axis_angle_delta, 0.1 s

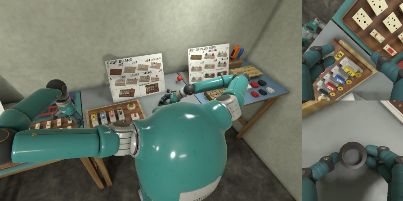R 394 -125 24, 33 58 -74, 87 -49 0, 42, tips 0 -30 145, 12 29 146, -12 29 147. L 300 440 172, 1 0 -100, 75 66 1, 61, tips 0 40 145, 12 -39 146, -12 -38 146. Base. Camera -278 267 856, 63 -28 -72, -35 -93 6

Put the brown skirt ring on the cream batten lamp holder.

right position: 0.1 0.1 0.2; rotation: -0.87 0.50 0.00 4.0; gripper: 5.5; thumb: 0.0 -0.9 0.0; index: 0.0 0.9 0.0; middle: 0.0 0.9 0.0
left position: 0.0 0.0 0.0; gripper: 6.2; thumb: 0.0 0.1 0.0; index: 0.0 0.0 0.0; middle: 0.0 0.0 0.0
base: 0.0 0.0 0.0
